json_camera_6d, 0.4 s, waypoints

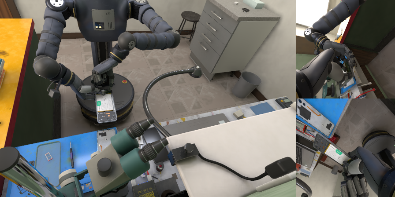R -189 -27 709, 93 -1 37, -28 64 72, 0, tips 19 55 118, 21 70 129, 3 70 126, -9 71 116, -30 64 111. L -195 -43 722, -3 94 35, 94 -9 32, 23, tips 14 -21 124, 15 -74 125, 6 -44 65, -10 -40 58, -22 -41 52. Camera 1427, 14 -65 -74
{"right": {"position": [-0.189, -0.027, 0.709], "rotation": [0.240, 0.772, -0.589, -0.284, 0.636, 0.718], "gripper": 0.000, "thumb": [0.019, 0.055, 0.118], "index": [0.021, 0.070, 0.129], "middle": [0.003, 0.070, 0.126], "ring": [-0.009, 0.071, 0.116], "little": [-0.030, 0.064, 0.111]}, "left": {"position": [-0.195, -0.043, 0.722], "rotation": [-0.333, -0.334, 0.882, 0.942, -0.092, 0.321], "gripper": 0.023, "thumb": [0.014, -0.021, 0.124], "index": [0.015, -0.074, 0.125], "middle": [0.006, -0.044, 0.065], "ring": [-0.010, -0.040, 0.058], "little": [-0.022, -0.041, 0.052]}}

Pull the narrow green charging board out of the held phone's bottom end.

{"right": {"position": [-0.189, -0.028, 0.708], "rotation": [0.240, 0.771, -0.589, -0.283, 0.636, 0.718], "gripper": 0.000, "thumb": [0.020, 0.073, 0.106], "index": [0.020, 0.048, 0.122], "middle": [0.005, 0.064, 0.123], "ring": [-0.009, 0.066, 0.114], "little": [-0.030, 0.064, 0.111]}, "left": {"position": [-0.195, -0.042, 0.723], "rotation": [-0.333, -0.335, 0.881, 0.943, -0.092, 0.321], "gripper": 0.023, "thumb": [0.015, -0.022, 0.124], "index": [0.014, -0.074, 0.125], "middle": [0.006, -0.044, 0.068], "ring": [-0.010, -0.041, 0.061], "little": [-0.021, -0.040, 0.055]}}
